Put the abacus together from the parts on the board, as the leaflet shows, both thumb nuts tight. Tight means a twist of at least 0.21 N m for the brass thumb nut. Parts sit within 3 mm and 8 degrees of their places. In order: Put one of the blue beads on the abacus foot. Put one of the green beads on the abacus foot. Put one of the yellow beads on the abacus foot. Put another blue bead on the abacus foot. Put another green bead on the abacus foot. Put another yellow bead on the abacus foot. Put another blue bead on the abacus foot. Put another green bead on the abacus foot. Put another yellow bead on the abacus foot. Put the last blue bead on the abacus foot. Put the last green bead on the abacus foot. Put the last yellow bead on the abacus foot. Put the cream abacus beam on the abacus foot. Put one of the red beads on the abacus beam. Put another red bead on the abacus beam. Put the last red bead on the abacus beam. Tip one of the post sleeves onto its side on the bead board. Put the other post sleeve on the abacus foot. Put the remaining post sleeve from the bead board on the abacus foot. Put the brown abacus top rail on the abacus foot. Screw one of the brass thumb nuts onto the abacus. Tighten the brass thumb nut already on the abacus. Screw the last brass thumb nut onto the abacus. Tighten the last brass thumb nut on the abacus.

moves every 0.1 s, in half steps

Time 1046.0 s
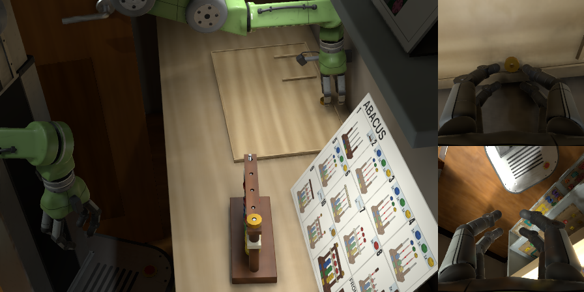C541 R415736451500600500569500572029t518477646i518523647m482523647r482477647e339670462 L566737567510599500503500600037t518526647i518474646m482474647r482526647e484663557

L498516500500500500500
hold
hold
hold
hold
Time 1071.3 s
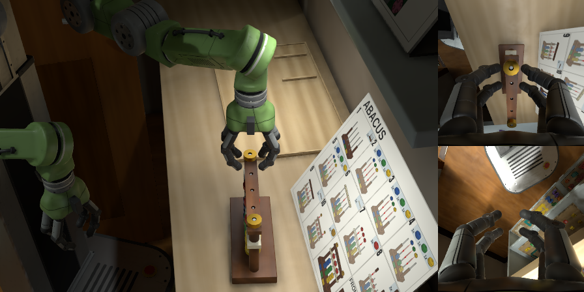C541 R415736450500600500569500572029t518477646i518523647m482523647r482477647e339670462 L508701468499600500600501508033t518524647i518476646m482476646r482524647e453653519

L517498507500378498500
L514498512500378500500
L512498516500380500500e505492507
L507500517500380500500e503504507
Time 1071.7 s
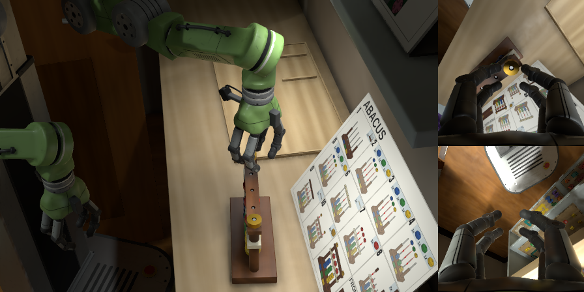C541 R415736450500600500569500572029t518477646i518523647m482523647r482477647e339670462 L511701470500600500558500582033t518524647i518476646m482476646r482524647e454649520

L505500519500378500500e499506508
L501498518500378500500e496504510
Re500498500 L497498520500378500500e494508511
Re500496500 L493500519500378500500e492514511
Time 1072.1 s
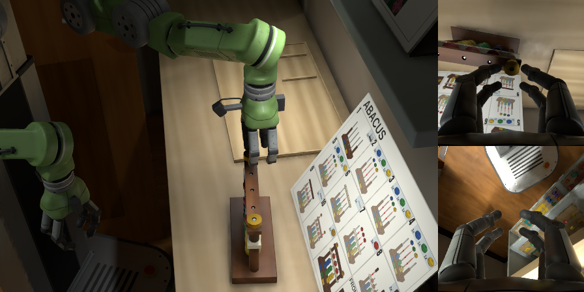C541 R415736450500600500569500572029t518477646i518523647m482523647r482477647e339671462 L512701474500600500474500597033t518524647i518476646m482476646r482524647e453650522

L491498519500378500500e490512511
Re500498500 L485500516500378500500e488516510
L484498512502378500500e489512508
Re500498500 L483500507502378500500e489514506
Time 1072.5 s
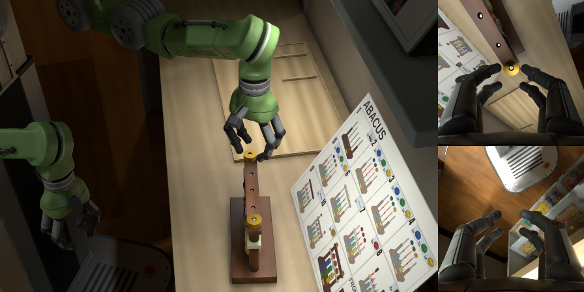C541 R415736451500600500569500572029t518477646i518523647m482523647r482477647e339670462 L509701477500600500409500542033t518524647i518476646m482476646r482524647e451653524

L481500503500378500500e489510506
L480500501500378500500e487506504
L480498497500378500500e489504502
L483500493500378500500e492502499
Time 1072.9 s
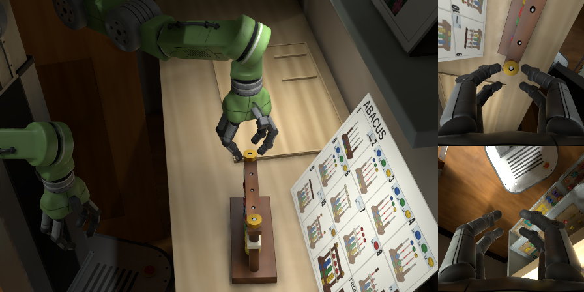C541 R415736450500600500569500572029t518477646i518523647m482523647r482477647e339670462 L506701477500600500409500458033t518524647i518476646m482476646r482524647e448655525

L485502490500380500500e494496497
Re500502500 L490504488500396500500e497496495
L491504491500420500500e499498496
L495502495500454500500e500498498
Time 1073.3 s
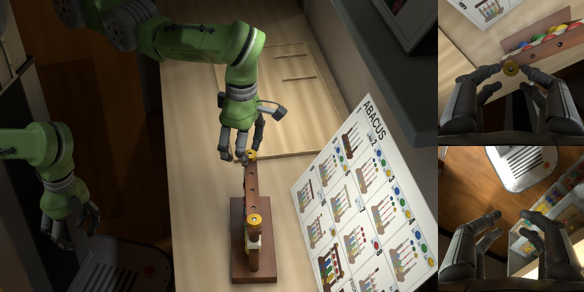C541 R415736450500600500569500572029t518477646i518523647m482523647r482477647e339670462 L503702474500600500462500408033t518524647i518476646m482476646r482524647e447655525

hold
hold
hold
L500500502t500494500i500504500m500505500r500495500
L500502502
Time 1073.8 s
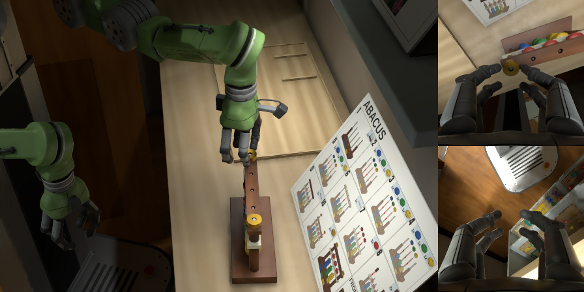C541 R415736450500600500569500572029t518477646i518523647m482523647r482477647e339670462 L503702474500600500469500405031t518523647i518476646m482476646r482524646e447654525

Lt500494500i500504500r500495500
L500498502t500499500i500504500m500505500r500495500
Li500504500
L500498502500504500500t500495498i500505498m500505498r500495498
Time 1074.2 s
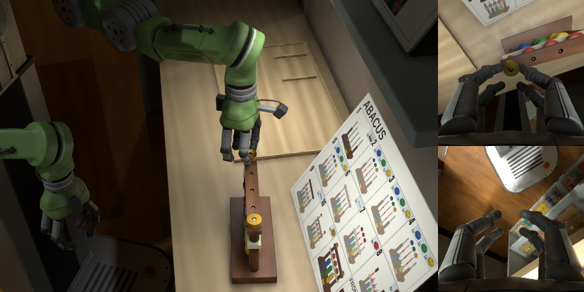C541 R415736450500600500569500572029t518477646i518523647m482523647r482477647e339670462 L503702474500600500468500405024t518520647i518480647m482483646r482517647e447654525

L501500506500530500500t500489496i500511496m500509496r500490496
L505500509500560500500t500486495i500516494m500513494r500486494
Re500498500 L508498511498590500500r500489496e506522501
Re500496500 L512498514498610500500t500487495i500516494m500507498e508526499
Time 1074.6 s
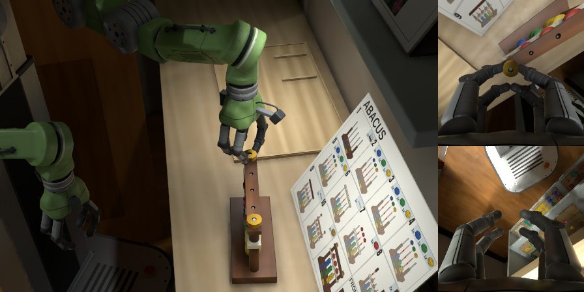C541 R415736450500600500569500572029t518477646i518523647m482523647r482477647e339670462 L504702475500600500435500424021t518518647i518481646m482493642r482506642e448657525

Re500496500 L516498513500620500500e512526498
L519498509500622498500i500517494e513516494
L520498503500622498500e515506494
Re500502500 L518498501500622500500e515502492
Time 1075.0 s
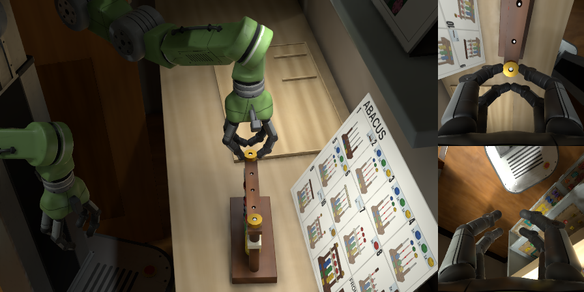C541 R415736450500600500569500572029t518477646i518523647m482523647r482477647e339670462 L508702477500600500400500500021t518518647i518481646m482494642r482506642e450660524

L517498495500622500500e516498490
L518498491500622500500
L514498488498622500500e514500490
L510498485498622500500e512498488
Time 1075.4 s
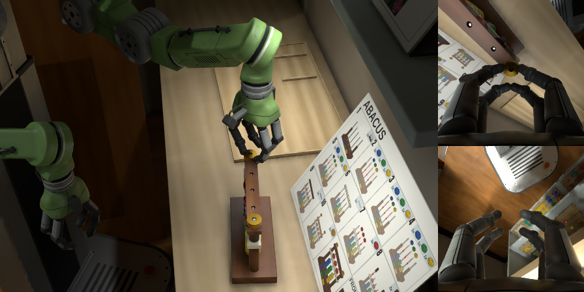C541 R415736451500600500569500572029t518477646i518523647m482523647r482477647e339670462 L511703476500600500436500577021t518518647i518481646m482494642r482506642e454661522

Re500500500 L507498483500622500500e510502487
L501498482500624500500e508500489
L497498481498624500500t500488496i500515495m500503499r500497499e504502488
L495498481498622500500e501502492
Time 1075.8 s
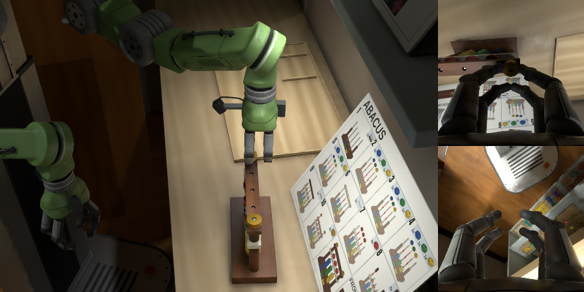C541 R415736450500600500569500572029t518477646i518523647m482523647r482477647e339670462 L512703472500600500519500598021t518518647i518481646m482494642r482506642e455661520

L490498484500622500500e499500494
L486498486500622500500e495498495
L483500489500622500500t500489496i500513495m500501499r500498499e492500499
L481498493498622500500t500490497i500512496m500499500r500500499e489502502
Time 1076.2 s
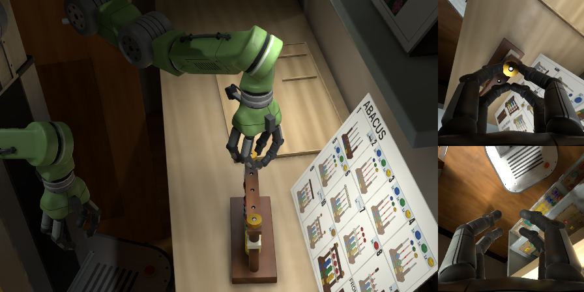C541 R415736450500600500569500572029t518477646i518523647m482523647r482477647e339670462 L510703469500600500588500548021t518518647i518481646m482493643r482507643e455661518

L478498497498622500500t500491497i500511496r500501500e487502506
L478500501500624500500e487504506
L479500505500624500500t500490496e487502508
Re500506500 L480498509500622500500t500489496i500512496m500501500r500499500e486500510
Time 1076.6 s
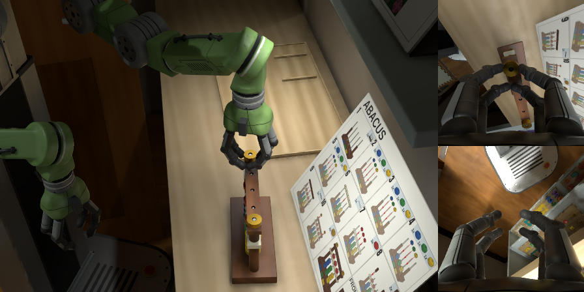C541 R415736450500600500569500572029t518477646i518523647m482523647r482477647e339670462 L506703469500600500593500463021t518518647i518481646m482492643r482508643e452661519

L484500514500622500500i500513495m500502499r500498499e486500512
L487500516500622500500t500488496i500514495m500503499r500497499e488506514
Re500498500 L491498519500622500500t500489496m500502499e493516509
L493500519500618500500
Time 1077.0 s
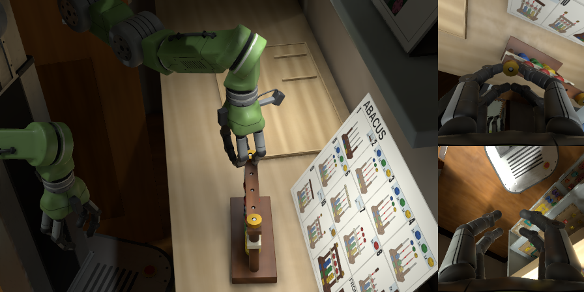C541 R415736450500600500569500572029t518477646i518523647m482523647r482477647e339670462 L504703471500600500531500405021t519518647i518481646m482493642r482507642e450663522

L497500518500604500500i500513495m500501500r500499500
L500498514500580500500t500490496i501512496
L501498508500546500500m500500501r500500501
Lt500491497i501512496
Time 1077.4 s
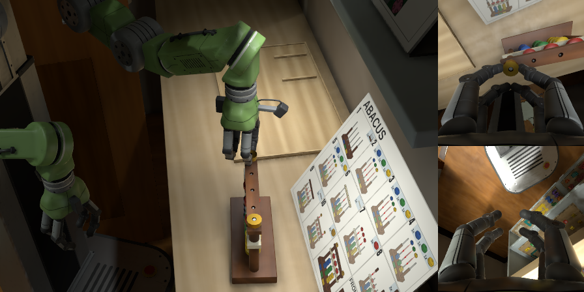C541 R415736450500600500569500572029t518477646i518523647m482523647r482477647e339670462 L503703474500600500473500404021t519518647i518481646m482493643r482507643e450666523

Li501511496
Li501510497m500499500r500501500
Lt500494498i501507498
Lt500498499i500503499
L500496502t500501500i500499500
Lt500501500m500499500r500501500
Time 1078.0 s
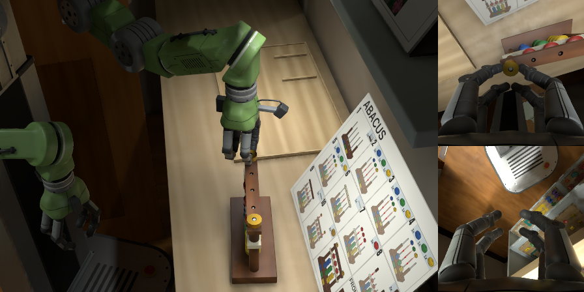C541 R415736450500600500569500572029t518477646i518523647m482523647r482477647e339670462 L503702474500600500472500404024t519519647i518479647m482491644r482508644e450666522

L498498502500496500500t500502500i500498500m500498500r500502500
L498498498500472500500t500502500i500498500m500497501r500503501
L497496493500442500500t500505500i500495500m500492501r500508501
L500496488500414498500m500488502r500512502
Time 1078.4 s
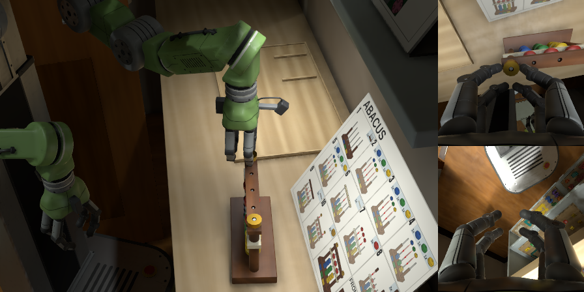C541 R415736450500600500569500572029t518477646i518523647m482523647r482477647e339670462 L503702473500600500492500400030t519522647i518477647m482488644r482512644e450665522

L503496484500394500500i500498500m500489502r500511502
L504496485500384500500i500501500m500492502r500508502
L508498485500382500500t500500499i500501500r500505501
L510500487500382500500
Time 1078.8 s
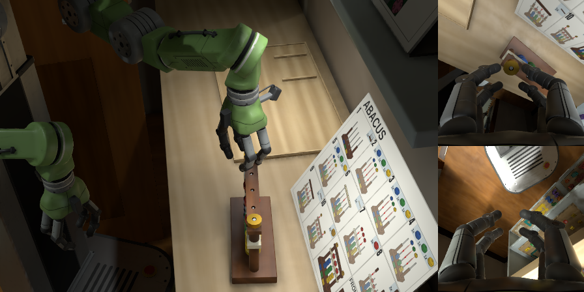C541 R415736450500600500569500572029t518477646i518523647m482523647r482477647e339670462 L505702470500600500566500425034t519525647i518475647m482477646r482523646e451659521

L513498492500382498500
L515498496500382498500m500499500
L516500499498382500500
L518498501498382500500
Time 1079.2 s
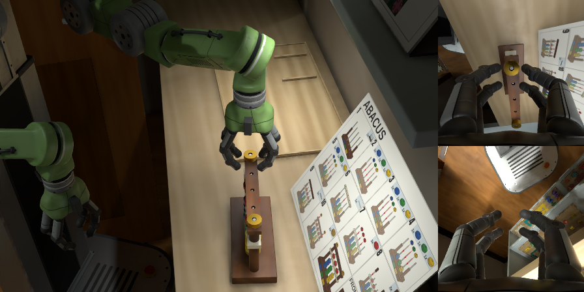C541 R415736450500600500569500572029t518477646i518523647m482523647r482477647e339670462 L508702468500600500600500500034t519525646i518475647m482476647r482524646e452653520

L517498505500382500500
L515498510500382500500e506484501
L512498514500382498500e503490505
L510500516500382498500e501498506
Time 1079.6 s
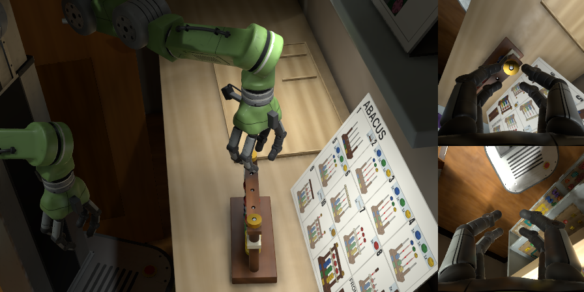C541 R415736450500600500569500572029t518477646i518523647m482523647r482477647e339670462 L511702470500600500566500575034t519525646i518475647m482476647r482524646e454650520

L507498517500382500500e501500508
L503498521500382500500e498506510
L501498520500382500500e496506512
Re500500500 L495500519500382500500e492512511
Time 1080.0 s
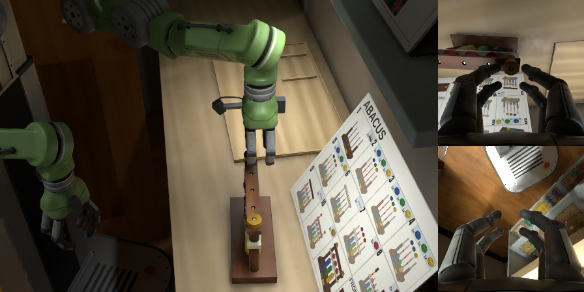C541 R415736450500600500569500572029t518477646i518523647m482523647r482477647e339670462 L512702473500600500487500599034t519525646i518475647m482476647r482524646e453650522

L491498517500382500500e490510511
L487500516500382500500e488510510
Re500500500 L486500514500380500500e488514510
L484502512500380500500e489514508
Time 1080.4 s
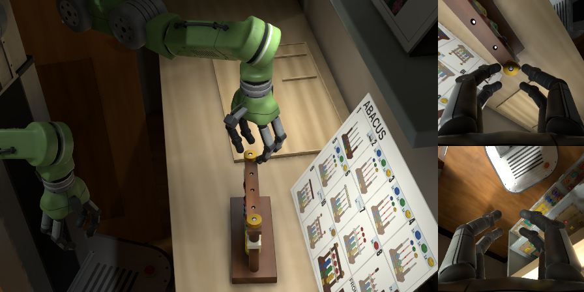C541 R415736450500600500569500572029t518477646i518523647m482523647r482477647e339670462 L510702476500600500417500555034t519525646i518475647m482476647r482524646e451653524

L483502507500384500500e489510506
Re500500500 L483502503500402500500e489512504
L488502502500422500500e493508503
L494502501500456500500e496502501
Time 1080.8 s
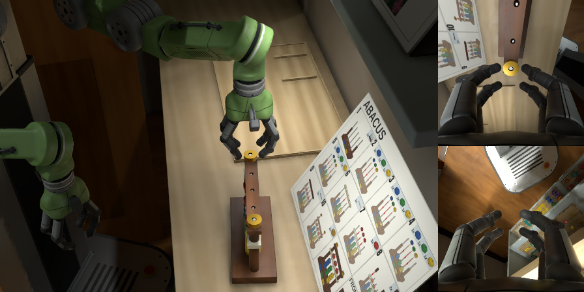C541 R415736450500600500569500572029t518477646i518523647m482523647r482477647e339670462 L507702477500600500401500488034t519525646i518475647m482476647r482524646e449655525

L496500501500484500500
L498500500
L500500500500500500500
hold
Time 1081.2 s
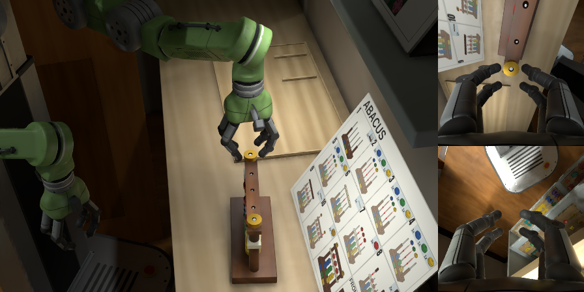C541 R415736450500600500569500572029t518477646i518523647m482523647r482477647e339670462 L507702477500600500402500480034t519525646i518475647m482476647r482524646e449655525

Lt500498500i500503500m500503500r500498500
L498500502t500496500i500505500m500505500r500495500
L498502502t500496500i500505500m500505500
Lt500496500i500505500m500505500r500495500
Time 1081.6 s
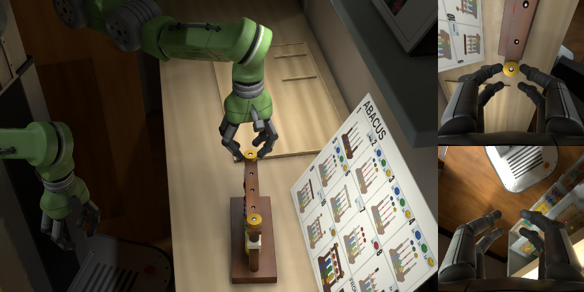C541 R415736450500600500569500572029t518477646i518523647m482523647r482477647e339670462 L507703477500600500402500480026t519521646i518479647m482480647r482520646e449655525

L500498500t500496500i500501500m500504500r500495500
Lt500498499i500505498m500504499r500497499
L500498502500504500500t500494498i500511496m500509497r500492497
L504498503500528500500t500490496i500517493m500514494r500487494
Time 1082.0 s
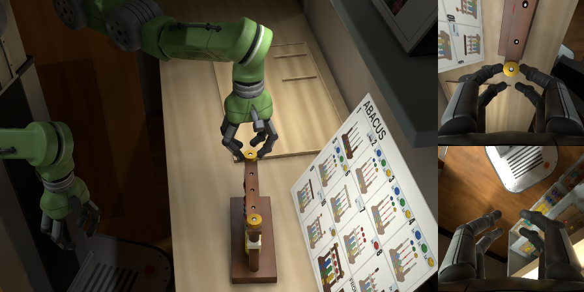C541 R415736450500600500569500572029t518477646i518523647m482523647r482477647e339670462 L507703477500600500401500483024t519520646i518480646m482487645r482513645e449655525

L508498501500556500500t500489496i500517494r500488495
L512498500500584500500t500488496i500518494m500509497r500491497
Re500498500 L515498496500604500500e516522490
Re502498500 L513498494498612500500e518524487
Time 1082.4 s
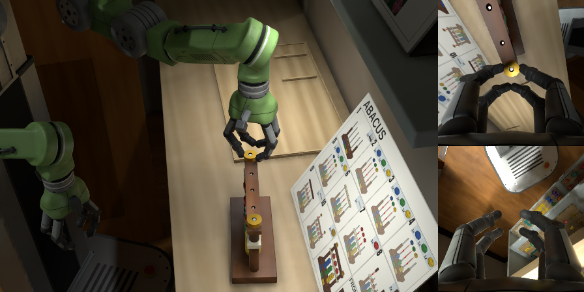C541 R415736450500600500569500572029t518477646i518523647m482523647r482477647e339670462 L510703477500600500411500545022t519519646i518482646m482494643r482507642e451658524

Re498498500 L514498490498614500500e518520487
Re500510500 L510498487500614500500e509508491
Re500508500 L508498485500614500500e514506486
Re500502500 L504498485500614500500e512506486
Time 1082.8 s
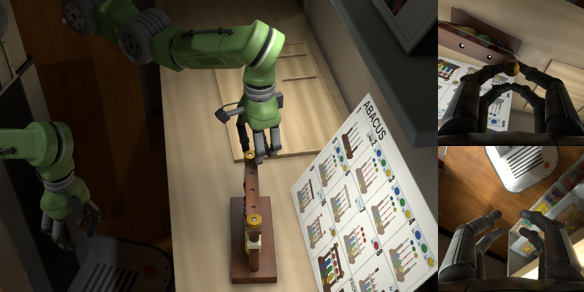C541 R415736450500600500569500572029t518477646i518523647m482523647r482477647e339671462 L512703474500600500472500596022t519520646i518482646m482494643r482507643e455660521

Re500494500 L501498484500614500500e508504487
L497498483500614500500e503498492
L494498485500616500500e501500492
L490498486498616500500e499502496
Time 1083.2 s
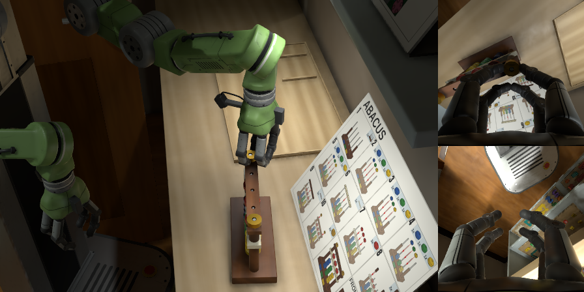C541 R415736450500600500569500572029t518477646i518523647m482523647r482477647e339670462 L512703470500600500551500586022t519519646i518482646m482494643r482507643e456661519

L488498488498614500500e496500497
L485498492500614500500e494498499
L483498493500614500500e492500499
L482498497500616500500e490500500
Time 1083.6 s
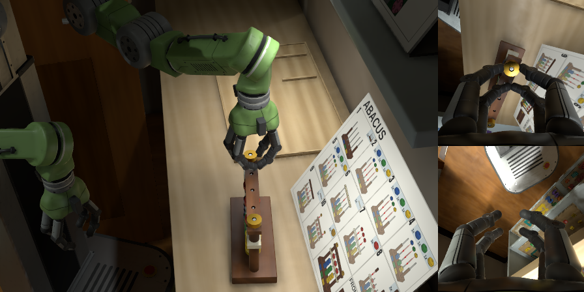C541 R415736450500600500569500572029t518477646i518523647m482523647r482477647e339670462 L509703468500600500598500521022t519519646i518482647m482494643r482507643e454661518

L482498499500616500500e489502504
L483498503500614500500e489502504
Re500506500 L483498507500614500500e487496508
L484498510500614500500e486496512
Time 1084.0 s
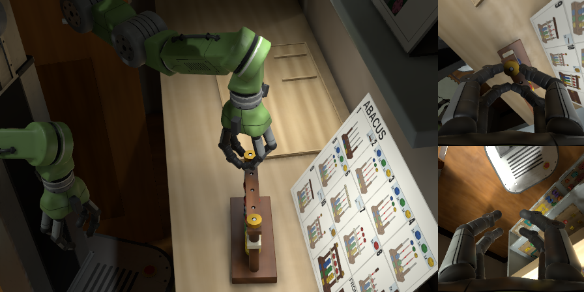C541 R415736450500600500569500572029t518477646i518523647m482523647r482477647e339670462 L505703469500600500582500443022t519519646i518482647m482494643r482507643e452661520

L488498512500614500500e488504512
Re500500500 L490498515500616500500e493516509
Re500498500 L493498517500612500500e497522508
L496498515500596500500
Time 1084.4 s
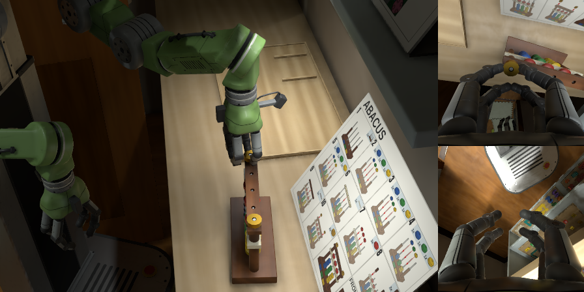C541 R415736451500600500569500572029t518477646i518523647m482523647r482477647e339670462 L503703472500600500516500401022t519519646i518481647m482494643r482507643e450664522

L498498512500576500500
L499498508500544500500
L500498502500516500500
hold
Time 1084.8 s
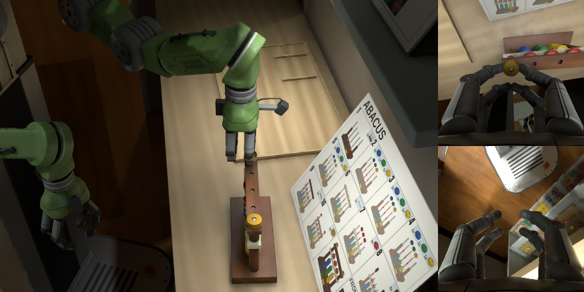C541 R415736451500600500569500572029t518477646i518523647m482523647r482477647e339670462 L503703473500600500489500401022t519519646i518481647m482494643r482507643e450666522

hold
L500496500t499491497i501513495m500503498r500496498
L500494500t500497499i500505499m500501500r500499500
Lt500501500i500499500m500499500r500501500
L498496500500496500500t500501500i500499500m500499500
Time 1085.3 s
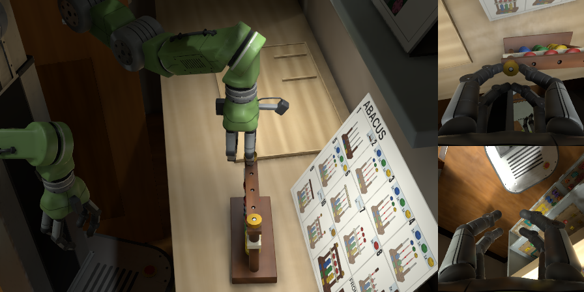C541 R415736450500600500569500572029t518477646i518523647m482523647r482477647e339670462 L503702473500600500489500401024t519520647i518480647m482493643r482507643e450665522

L498496498500474500500t500502500i500499500m500498500r500502500
L499496494500446500500t500503500i500499499m500498500r500503500
L500496490500418500500t500505500i500496499m500492501r500508501
L502496486500400500500i500496499m500487502r500512502
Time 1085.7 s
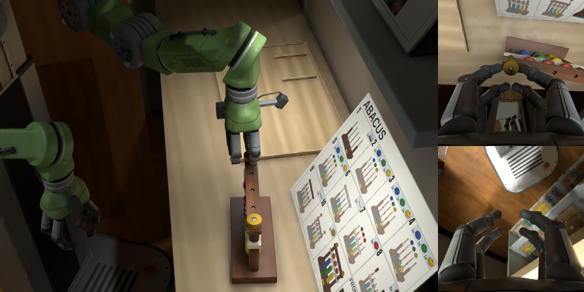C541 R415736450500600500569500572029t518477646i518523647m482523647r482477647e339670462 L504702472500600500524500403030t519523647i518477647m482490643r482511643e450662521

L506496485500392500500t500501500i500497500m500487503r500511503
L510498487500390500500i500499500m500491502r500509502
L511498492500390500500i500501500m500495502r500505502
L513498494500390498500m500497501r500503501
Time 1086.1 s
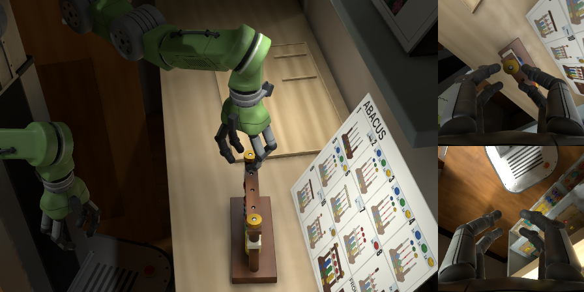C541 R415736450500600500569500572029t518477646i518523647m482523647r482477647e339670462 L506701469499600500586501448034t519524647i518475647m482478646r482523646e451657520

L515498496500390498500e509482495
L516498499500390500500e509486497
Re500502500 L516498503498390500500r500501500
L515500506500390500500
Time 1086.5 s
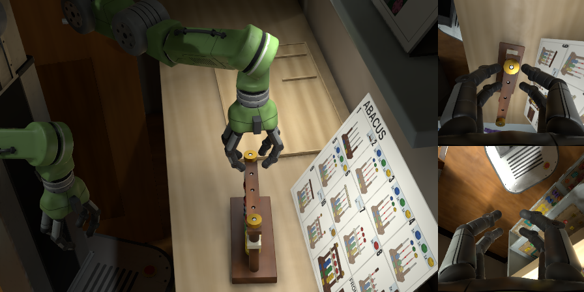C541 R415736450500600500569500572029t518477646i518523647m482523647r482477647e339670462 L509701468500600500597500525033t519524647i518476647m482476647r482524646e453653519

L515500510500390500500
L512500512500392498500
L508502511500408500500
Re500498500 L504502511500428500500e501502504
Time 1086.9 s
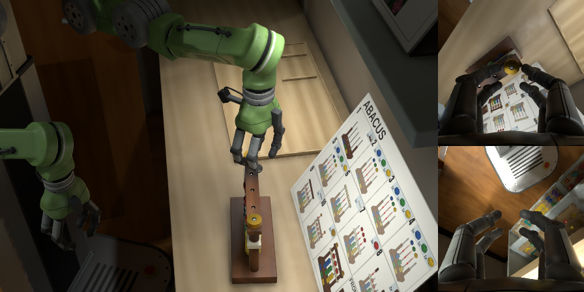C541 R415736450500600500569500572029t518477646i518523647m482523647r482477647e339670462 L512702470500600500554500584033t519524647i518476647m482476647r482525646e454649520

L503500507500458500500
hold
hold
L498500502
Lt500497500i500503500m500503500r500497500
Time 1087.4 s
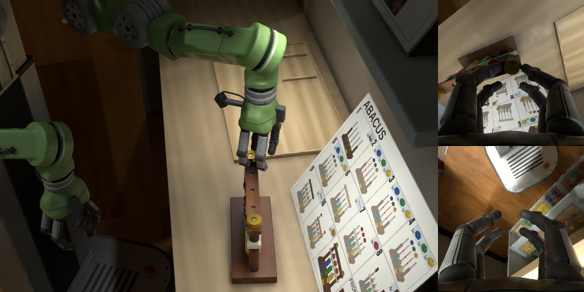C541 R415736450500600500569500572029t518477646i518523647m482523647r482477647e339670462 L512702471500600500538500593033t519524647i518476647m482476647r482525646e454650520

L497502504t500495500i500505500m500505500r500495500
L497504504500500498500t500495500i500505500m500505500
L497504504t500495500i500505500m500505500r500495500
Lt499500500i500505500m500505500r500495500
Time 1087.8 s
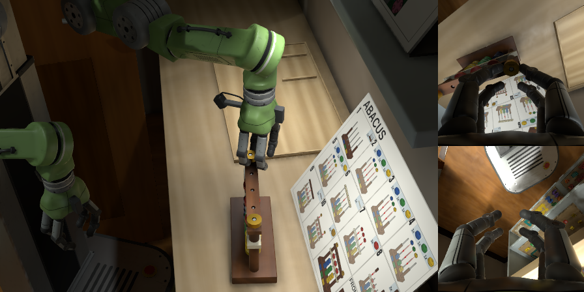C541 R415736450500600500569500572029t518477646i518523647m482523647r482477647e339670462 L512703471500600500538500593024t519520647i518480647m482481647r482520646e454650521

Li500500499m500505500r500495500
Li500500499m500505500r500495500
L500500502m500505500r500495500
Lt501499500m500505500r500495500
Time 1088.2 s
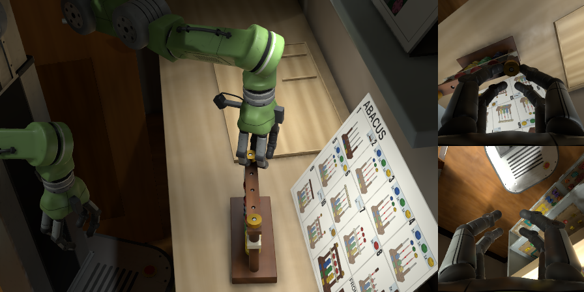C541 R415736450500600500569500572029t518477646i518523647m482523647r482477647e339670462 L512703471500600500538500593025t518521647i518480646m482487647r482514647e454651521

Li500499500m500506500r500495500
Lm500506500r500495500
Lm500506500r500495500
Lr500495500
